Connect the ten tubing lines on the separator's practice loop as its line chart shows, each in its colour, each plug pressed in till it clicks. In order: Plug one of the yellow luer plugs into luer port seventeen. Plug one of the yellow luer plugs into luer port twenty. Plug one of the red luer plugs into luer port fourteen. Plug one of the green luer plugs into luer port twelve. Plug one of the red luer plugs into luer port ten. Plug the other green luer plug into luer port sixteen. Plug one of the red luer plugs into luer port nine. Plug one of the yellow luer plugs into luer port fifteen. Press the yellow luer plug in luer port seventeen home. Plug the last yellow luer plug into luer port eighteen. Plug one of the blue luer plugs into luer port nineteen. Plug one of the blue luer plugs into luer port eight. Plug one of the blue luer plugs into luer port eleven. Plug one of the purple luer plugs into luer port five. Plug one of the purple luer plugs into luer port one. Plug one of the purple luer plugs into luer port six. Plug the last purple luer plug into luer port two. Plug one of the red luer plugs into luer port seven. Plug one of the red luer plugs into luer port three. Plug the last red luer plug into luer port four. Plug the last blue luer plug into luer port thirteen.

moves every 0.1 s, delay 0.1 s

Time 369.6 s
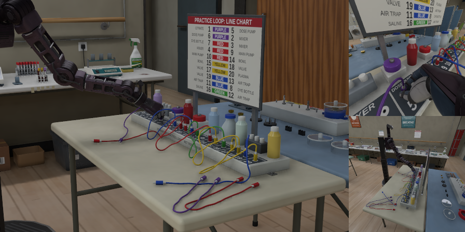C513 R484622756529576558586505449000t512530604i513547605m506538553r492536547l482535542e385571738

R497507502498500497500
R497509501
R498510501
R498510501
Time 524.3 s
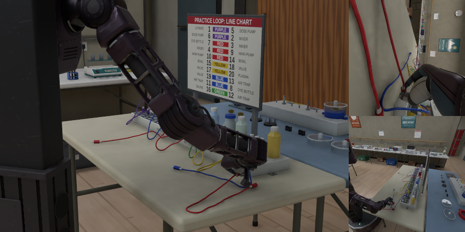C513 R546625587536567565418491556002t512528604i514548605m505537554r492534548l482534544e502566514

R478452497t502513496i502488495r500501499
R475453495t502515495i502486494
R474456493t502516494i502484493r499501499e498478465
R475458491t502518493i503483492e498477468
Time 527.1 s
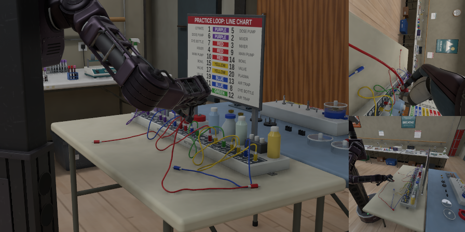C513 R508590618536567565417491555003t513527604i514547605m505538553r491536547l482535543e480550522

B550550501
B551552501
B552553501
B553554501
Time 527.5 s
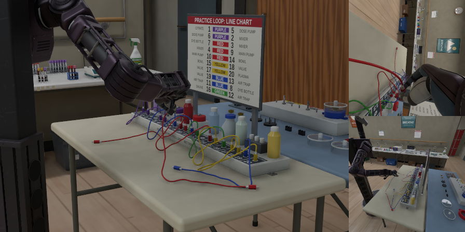C513 R494590644536567565417490555003t513527604i514547605m505538553r491536547l482535543e466550548

Rt500509497 B554555501
B555555500
B555556500
B554554501
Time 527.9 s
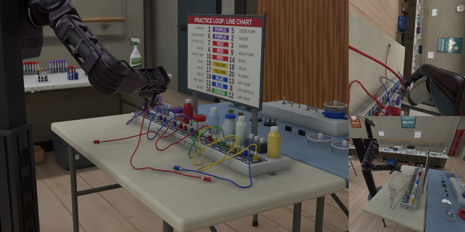C513 R479590672536567565417490555003t512528604i514547605m505538553r491536547l482535543e451550576

B553553501
B553553501
B550552500
B548549501
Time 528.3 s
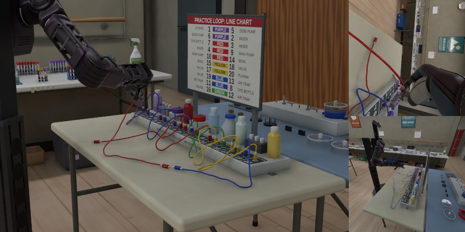C513 R463590700536567565417490555002t511528604i514547605m505538553r491536547l482535543e436550604

B547547501
B544545501
B541541500
B538538500
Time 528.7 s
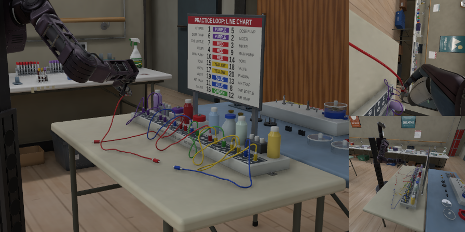C513 R450590725536567565417491555002t511528604i514547605m505538553r491536547l482535543e422550628

B535535500
B531532501
B528528501
B524524500
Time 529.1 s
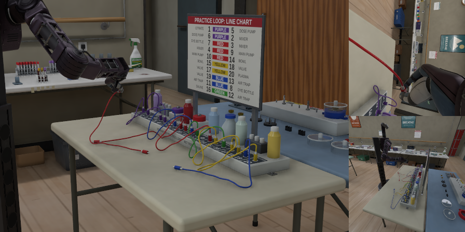C513 R439590743536567565417491555002t511528604i514547605m505538553r491536547l482535543e412550646

B520520500
B515516500
B511511500
B507507500
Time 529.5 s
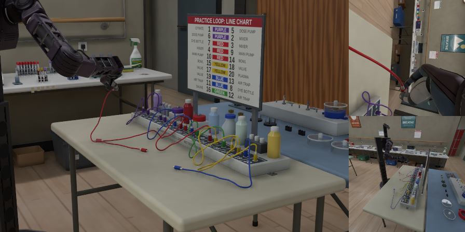C513 R433590754536567565417491555002t511528604i514547605m505538553r491536547l482535543e406550657

hold
Rt503508498i501493498
hold
hold
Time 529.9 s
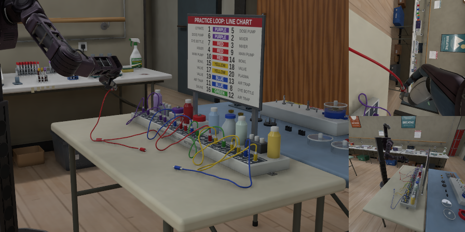C513 R432590756536567565417491555002t511528604i514548605m505538553r491536547l482535543e405550659

hold
R500498496
R502496490499501500500
R505494479497508502500
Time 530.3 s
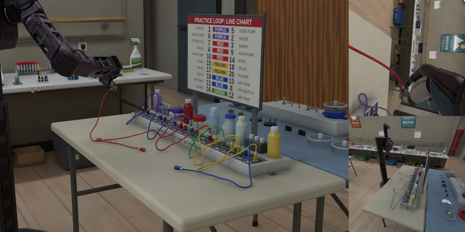C513 R432590755536567566417491555002t513528604i514548606m505538553r491536547l482535543e405550659

R507493472494516505500
R509493466492523507500e480487475
R509493466492526508500e474495479
R510493466492528509500t501509497i501491496e467508485
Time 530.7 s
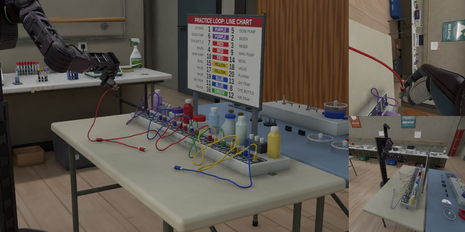C513 R435587744542573553429490570002t513528604i514548606m505538553r491536547l482535543e400545651

R511494467493528510500t501508498i501492497e465517494
R513495469493529511500t501510497i502490497e470519499
R513496473494529512500t501512496i502489496e477518504
R514497476495529513500t501514495i502487494e484518507
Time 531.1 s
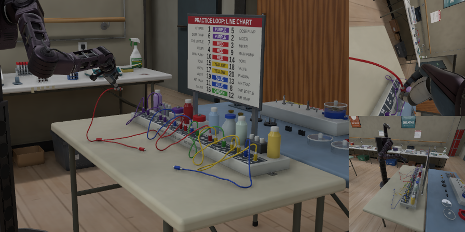C513 R440585730548583528461491592002t512528604i514548605m505538553r491536547l482535543e387550647

R514497479497530513500t502516494i502485493
R515498482498529513500t503517494i503484493
R515498485500529513500t504518493i503483493
R516499487501529513500t503514495i498485494
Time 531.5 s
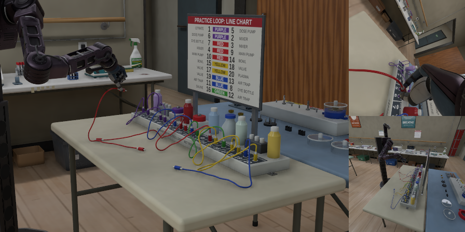C513 R446584720539592506502492600001t511529604i518547605m505538553r491536547l482535543e383555650

R517499489502530513500t506507498i495491496
R517499490503529512500t507507498i502491497e508506508
R518500492505529511500t505507498i501493497
R518501493506529511500e509503507
